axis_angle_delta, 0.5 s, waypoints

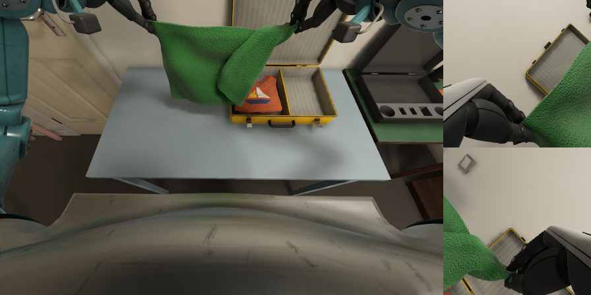R 519 -168 362, 44 16 -88, 83 30 47, 0, tips 15 42 124, 21 56 125, 5 49 123. L 521 168 363, 40 -19 -90, -81 39 -44, 0, tips 16 -40 126, 23 -54 127, 4 -49 126. Base. Head 1 66. Camera 130 0 554, 41 1 -91, 1 -100 0

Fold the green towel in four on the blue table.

right position: 0.0 0.1 0.0; rotation: -0.94 0.03 -0.34 0.1; thumb: 0.2 1.2 -0.5; index: -0.1 -0.9 -0.4; middle: -0.1 0.0 0.0
left position: 0.0 0.1 0.0; rotation: -0.90 -0.16 -0.40 0.1; gripper: 0.0; thumb: 0.1 -2.0 -0.7; index: -0.3 1.4 -0.5; middle: 0.1 0.6 -0.3
base: 0.0 14.3 0.0
